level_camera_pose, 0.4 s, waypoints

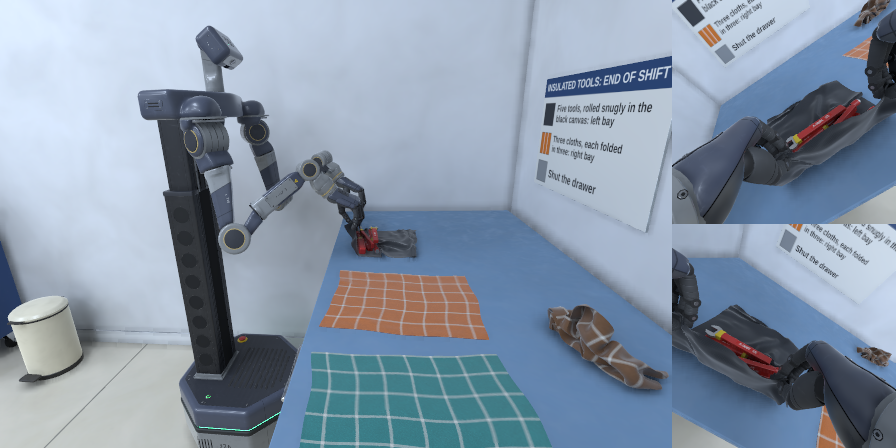R 40 357 1141, 11 98 15, 99 -10 -7, 0, tips 14 47 121, 22 56 126, 3 54 124, -13 51 122, -27 53 109. L 61 364 1326, 7 98 -17, -98 10 17, 0, tips 14 -45 122, 21 -57 125, 4 -53 125, -13 -50 121, -27 -52 109. Base. Camera 1282, -1 30 95, 100 4 0
R510589535511598515599490493000t500500500i500500500m500500500r500500500l500500500 L515591582507598483402510517000t500500500i500500500m500500500r500500500l500500500 B500500500

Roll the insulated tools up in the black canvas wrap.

R511589535508599514600493494000t503510495i498490496m500498499 L516590581505599483402508517000t502487494i499511496m500503499l500499500
